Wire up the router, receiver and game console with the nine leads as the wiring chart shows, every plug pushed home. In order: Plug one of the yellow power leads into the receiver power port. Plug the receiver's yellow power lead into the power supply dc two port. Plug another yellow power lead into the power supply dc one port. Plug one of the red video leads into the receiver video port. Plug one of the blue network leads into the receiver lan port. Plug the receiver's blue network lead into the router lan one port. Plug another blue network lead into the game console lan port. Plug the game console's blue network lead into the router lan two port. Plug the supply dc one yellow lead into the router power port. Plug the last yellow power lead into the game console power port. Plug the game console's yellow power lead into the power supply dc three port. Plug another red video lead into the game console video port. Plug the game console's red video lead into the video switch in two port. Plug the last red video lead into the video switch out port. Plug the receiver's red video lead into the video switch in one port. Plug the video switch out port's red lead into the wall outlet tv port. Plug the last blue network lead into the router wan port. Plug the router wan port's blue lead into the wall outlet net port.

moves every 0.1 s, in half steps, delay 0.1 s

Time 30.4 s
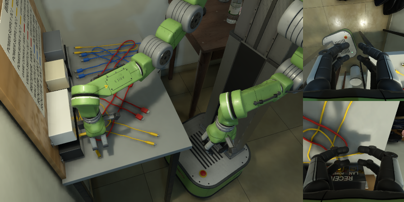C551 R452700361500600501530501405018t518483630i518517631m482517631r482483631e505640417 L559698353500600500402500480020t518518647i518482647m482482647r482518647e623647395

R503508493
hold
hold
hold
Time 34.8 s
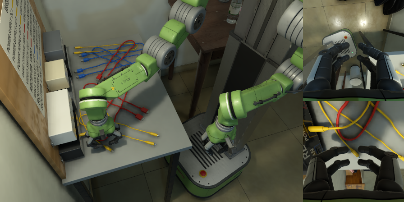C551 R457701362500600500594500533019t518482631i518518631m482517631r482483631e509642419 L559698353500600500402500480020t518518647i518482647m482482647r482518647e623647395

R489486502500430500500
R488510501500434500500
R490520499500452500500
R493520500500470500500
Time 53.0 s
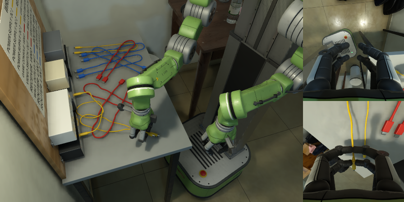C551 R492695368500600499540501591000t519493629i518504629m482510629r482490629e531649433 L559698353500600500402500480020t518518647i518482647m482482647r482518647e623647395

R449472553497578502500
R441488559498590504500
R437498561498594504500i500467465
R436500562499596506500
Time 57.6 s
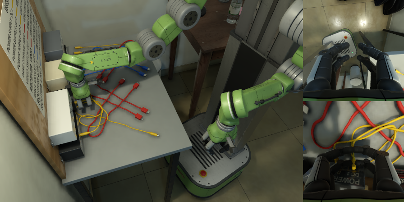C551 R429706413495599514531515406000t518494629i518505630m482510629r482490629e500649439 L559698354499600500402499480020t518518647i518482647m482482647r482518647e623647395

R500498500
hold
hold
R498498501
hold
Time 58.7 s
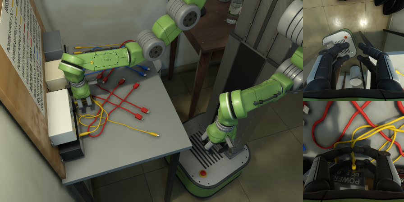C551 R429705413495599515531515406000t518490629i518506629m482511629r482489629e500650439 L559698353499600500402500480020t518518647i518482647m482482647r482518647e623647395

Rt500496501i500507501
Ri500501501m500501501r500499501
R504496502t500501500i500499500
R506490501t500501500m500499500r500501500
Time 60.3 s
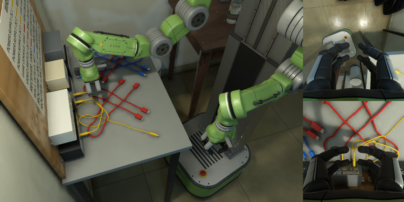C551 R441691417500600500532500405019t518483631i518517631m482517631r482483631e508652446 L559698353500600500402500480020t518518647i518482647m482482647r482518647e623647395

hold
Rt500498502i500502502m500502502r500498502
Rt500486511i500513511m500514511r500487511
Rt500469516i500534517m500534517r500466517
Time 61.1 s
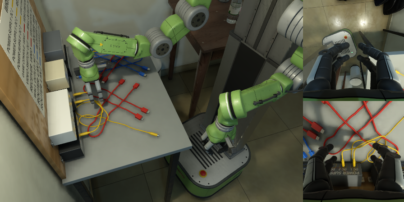C551 R441691417500600500532500405118t518431648i518565648m482565648r482435648e508652446 L559698354500600500402500480020t518518647i518482647m482482647r482518647e623647395

hold
hold
R502500503500508500500t500510500i500494500m500495500r500505500
R506500506500516500500t500513500i500488500m500489500r500511500
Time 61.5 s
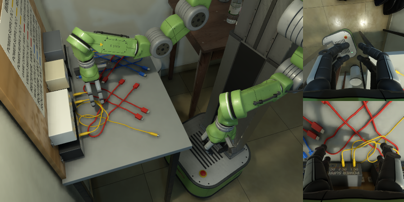C551 R441691417500600500532500405126t518426647i518574647m482574647r482426647e508652446 L559698354500600500402500480020t518518647i518482647m482482647r482518647e623647395

R511502509500528500500t500511500i500489500m500489500r500511500
R513502513500538500500t500507499i500490499m500490499r500510499
R514504514500544500500t500505499i500489499m500490499r500510499
R514502514500548500500t500505500i500489500m500489500r500511500
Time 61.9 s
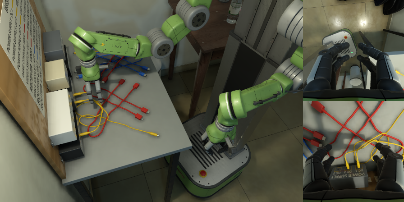C551 R443691419500600500512500401105t518440647i518561647m482561647r482439647e510653447 L559698354500600500402500480020t518518647i518482647m482482647r482518647e623647395

R516502516500548500500t500505500i500488500m500488500r500512500
R516502516500548500500t500507500i500488500m500488500r500512500
R516502516500548500500t500507500i500488500m500488500r500512500
R516502516500548500500t500508500i500488500m500488500r500512500
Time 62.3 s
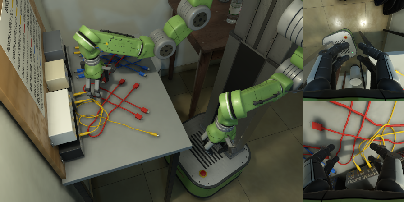C551 R446692423500600500472500404080t518449646i518544647m482545647r482455647e513657450 L559698354500600500402500480020t518518647i518482647m482482647r482518647e623647395

R514502514500548500500t500508500i500488500m500488500r500512500
R514502514500548500500t500509500i500488500m500488500r500512500
R516500516500548500500t500509500i500488500m500488500r500512500
R517500515500546500500t500511500i500490500m500489500r500511500
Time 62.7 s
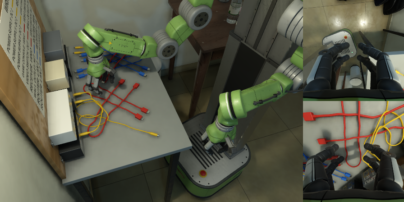C551 R449693426500600500439500421055t518459647i518530647m482531647r482469647e516658452 L559698354500600500402500480020t518518647i518482647m482482647r482518647e623647395

R516500513500546500500t500512500i500495500m500495500r500505500
R514500514500548500500t500512500i500496500m500496500r500504500
R516502516500548500500t500504499i500493498m500493498r500507498
R516502516500548500500t500517494i500472489m500472489r500528489
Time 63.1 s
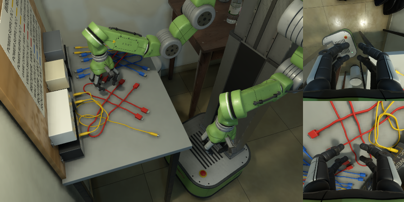C551 R452693429500600500415500448033t518474647i518522647m482523647r482477647e520659453 L559698354500600500402500480020t518518647i518482647m482482647r482518647e623647395

R514502514500548500500t500504500i500501500m500501500r500499500
R514502514500548500500t500511497i500489496m500489496r500511496
R516500516500548500500t500496503i500514505m500514505r500486505
R516500516500548500500t500496502
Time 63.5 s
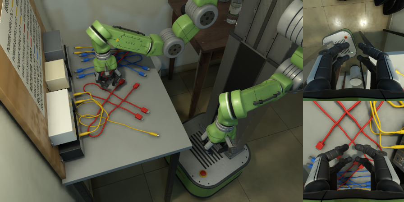C551 R454694432500600500403500477013t518482644i518512643m482512644r482488643e522659455 L559698354500600500402500480020t518518647i518482647m482482647r482518647e623647395

R516500516500548500500
R516500516500548500500
R516500513500548500500
R516500513500546500500
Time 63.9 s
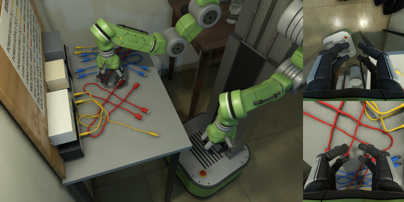C551 R458694436500600500402500518026t518479646i518521647m482521647r482479647e527659457 L559698354500600500402500480020t518518647i518482647m482482647r482518647e623647395

R516502516500542500500
R516504516500538500500
R514508514500528500500
R513514513500518500500
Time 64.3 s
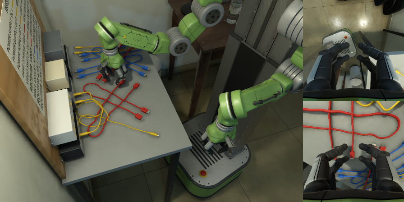C551 R461694438500600500411500545027t518478646i518521647m482522647r482478647e530660458 L559698354500600500402500480020t518518647i518482647m482482647r482518647e623647395

R511516509500508500500
R507514507
R504508502
R501502502
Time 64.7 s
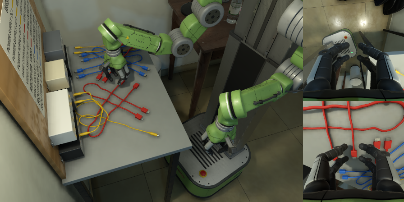C551 R463698440500600500415500552027t518478646i518521647m482522647r482478647e532663459 L559698354500600500402500480020t518518647i518482647m482482647r482518647e623647395

hold
hold
R500506500
R500516500
R503526501500498500500
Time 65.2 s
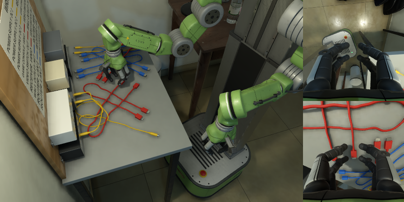C551 R463699441500600500414500552027t518478646i518521647m482522647r482478647e532663459 L559698354500600500402500480020t518518647i518482647m482482647r482518647e623647395

R503532501500496500500
R501532502
R500526500
R503518501
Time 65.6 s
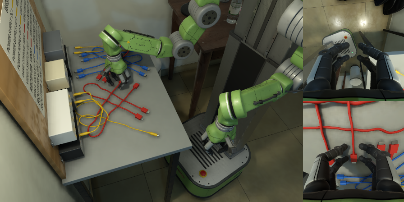C551 R463705441500600500414500550027t518478646i518521647m482522647r482478647e533666460 L559698354500600500402500480020t518518647i518482647m482482647r482518647e623647395

R503510501
R503506501
Ri500501500
hold
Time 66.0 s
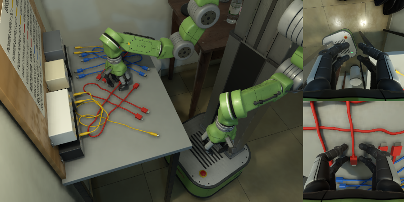C551 R463707441500600500414500550027t518478646i518521647m482522647r482479646e534667460 L559698354499600500402499480020t518518647i518482647m482482647r482518647e623647395

hold
Rt500505500i500496500m500495500r500505500
hold
Rt500505500i500495500
Rt500505500i500495500m500495500r500505500
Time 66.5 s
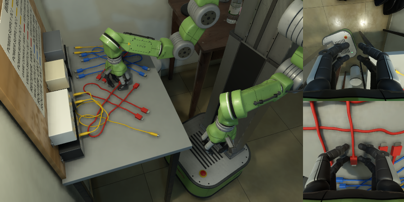C551 R463707441500600500414500550019t518483646i518518646m482519646r482482646e534667460 L559698354499600500402499480020t518518647i518482647m482482647r482518647e623647395

Rt500505500m500495500r500504500
Rt500505500i500495500m500495500r500505500
Rt500505500i500495500m500499500r500499500
Rt500505500i500495500m500500499r500499500
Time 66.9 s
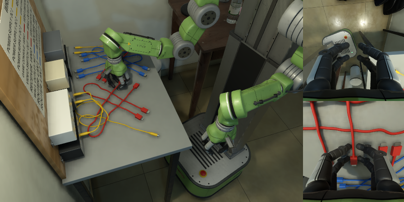C551 R463707441500600500414500550009t518489646i518513646m482517647r482483647e534667460 L559698354499600500402499480020t518518647i518482647m482482647r482518647e623647395

Rt500505500i500495500m500500499
Rt500505500i500495500
Rt500505500m500501500
Rt500506499i500494499
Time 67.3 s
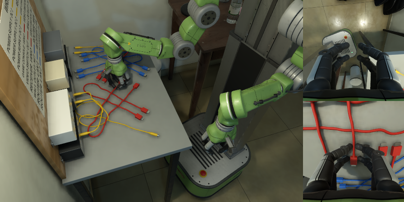C551 R463707440499600499414500550003t518492648i518511648m482518646r482482647e534667460 L559698354499600500402499480020t518518647i518482647m482482647r482518647e623647395

Rt500507499i500493499
Rt500511495i500485494m500489497r500512496
Rt500528483i500462475m500464481r500536480
Rt500541467i500447451m500449460r500551459
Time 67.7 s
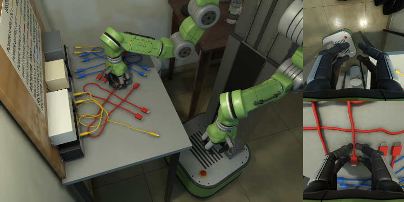C551 R463707441499600499414500550002t518493648i518511648m482516646r482486646e534667460 L559698354499600500402499480020t518518647i518482647m482482647r482518647e623647395

R501504502t500544462i500444443m500447453r500553452
R503494501t500543463i500444444r500551454
R503476501
R501454502t500542464m500447454
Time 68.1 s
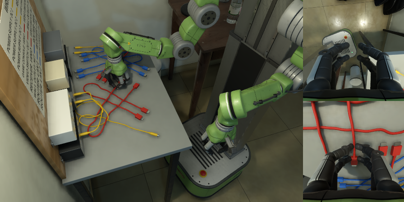C551 R463705441500600500414500550000t518494647i518511647m482516645r482487645e534666460 L559698354500600500402500480020t518518647i518482647m482482647r482518647e623647395

R501448502
R502456499
R502470499
hold
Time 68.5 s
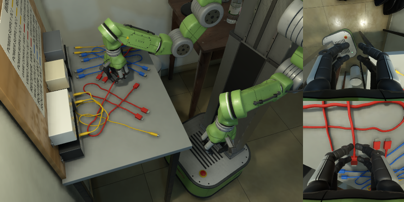C551 R463697441500600500414500550000t518494647i518511647m482516645r482487645e532663459 L559698354500600500402500480020t518518647i518482647m482482647r482518647e623647395

R501496502
hold
hold
R497484492500490500500
R492468484500478500500
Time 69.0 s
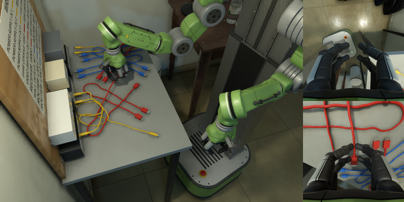C551 R463696441500600500414500550000t518494647i518511647m482516645r482487645e532661459 L559698354500600500402500480020t518518647i518482647m482482647r482518647e623647395

R488460467502456499500
R485460452503434501500
R485472441503414501500
R486488435503402501500
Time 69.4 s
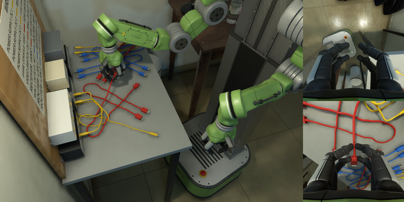C551 R459687432500600502401500512000t518494647i518511647m482516645r482487645e526651455 L559698354500600500402500480020t518518647i518482647m482482647r482518647e623647395

R488496431501400502500
R488498431502398503500
R486498432502398503500
R485498431499398503500
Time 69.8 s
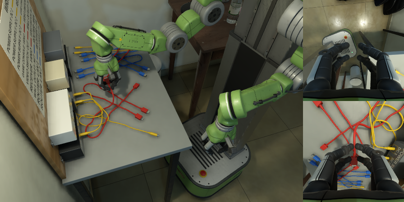C551 R457687419498600503415500448000t518494647i518511647m482516645r482488645e523649451 L559698354500600500402500480020t518518647i518482647m482482647r482518647e623647395

R483498432499398503500
R483500432498398504500
R483504432498400504500
R483512432498408504500
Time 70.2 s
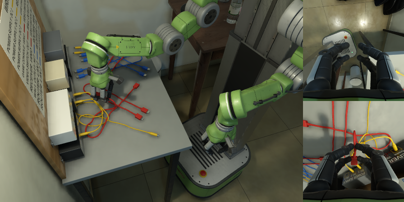C551 R452687402494600500485499401000t519494647i518511647m482516645r482488645e517646442 L559698353500600500402500480020t518518647i518482647m482482647r482518647e623647395

R482534437498428504500
R480554448498450504500
R476558463497474502500
R470552477
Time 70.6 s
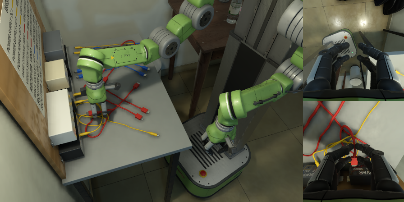C551 R448694390493600497531499405000t519495647i518511647m482516645r482488645e513646437 L559698353499600500402500480020t518518647i518482647m482482647r482518647e623647395

R473534489498500501500
R481516496
R491506501
hold
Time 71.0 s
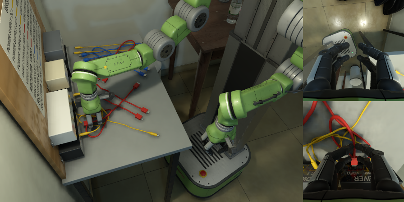C551 R442702386493600496535498406000t519495647i518511647m482516645r482488645e508646434 L559698353500600500402500480020t518518647i518482647m482482647r482518647e624647395

hold
hold
hold
R498500501
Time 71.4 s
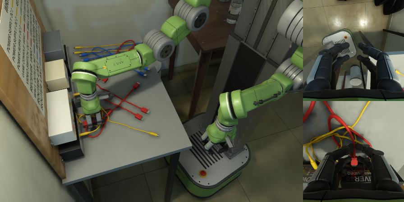C551 R442702386493600496534498406000t519495647i518511647m482516645r482488645e509646434 L559698353499600500402500480020t518518647i518482647m482482647r482518647e623647395

R496500501500502500500
R491498501499502498500
R487498499501502497500
R486498497
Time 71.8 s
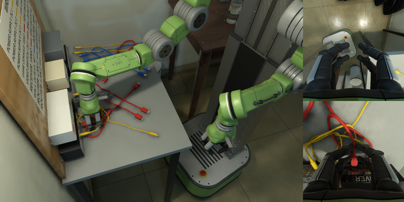C551 R441702386494600496533498406000t519495647i518511647m482516645r482488645e506645433 L559698353499600500402500480020t518518647i518482647m482482647r482518647e623647395

R489498498
R491498497
R491496497
R492496498
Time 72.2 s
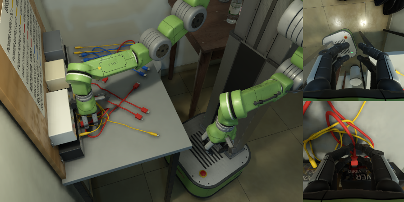C551 R439702386495600496533498406000t519495647i518511647m482516645r482488644e505644433 L559698353499600500402499480020t518518647i518482647m482482647r482518647e623647395

hold
Rr500550455
hold
hold
R493496500499500498500
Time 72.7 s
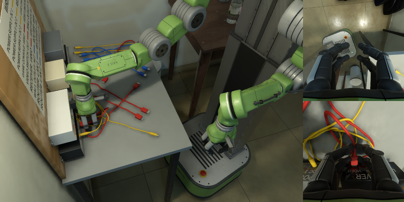C551 R439702385495600496533498406000t519495646i518511647m482516645r482488644e504643432 L559698353499600500402499480020t518518647i518482647m482482647r482518647e623647395

R490494499501498494500
R483494497501498494500
R478496496502498496500
R476494497
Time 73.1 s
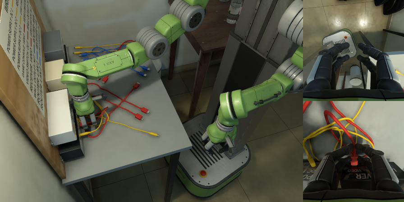C551 R438702385500600497534497406000t519495646i518511647m482516645r482488644e502641431 L559698354499600500402499480020t518518647i518482647m482482647r482518647e623647395

R477496494
R484498498
R490498499
R496500501
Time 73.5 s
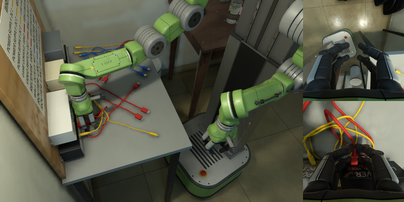C551 R437702385500600498534498406000t519495646i518511647m482516645r482488644e499639430 L560698354499600500402499480020t518518647i518482647m482482647r482518647e623647395

R498500501
R498500501
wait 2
R494500502
R490500499
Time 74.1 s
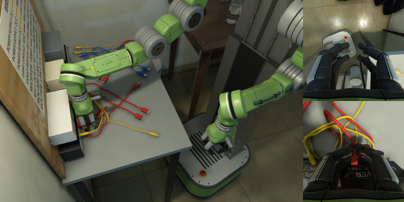C551 R437702385500600498534498406000t519495646i518511647m482516645r482488644e500640430 L559698353499600500402500480020t518518647i518482647m482482647r482518647e623647395

R483500497
R475500495
R472500494
hold
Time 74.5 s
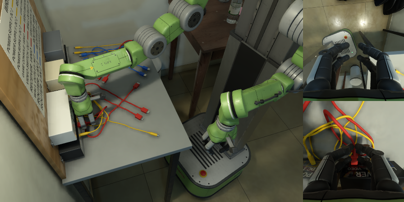C551 R437702385501600498534498406000t519495646i518511647m482516645r482488644e499638429 L560698354499600500402499480020t518518647i518482647m482482647r482518647e624647395

R481500496r500550456
R487500499
R493500500
R496500501
